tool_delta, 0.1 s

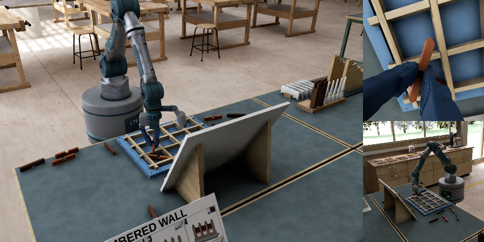R -118 760 1203, 0 100 -2, 100 0 1, 11. Base. Camera 825, 0 47 88, 100 0 0

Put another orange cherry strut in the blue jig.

R553529500499500515489 B500500500
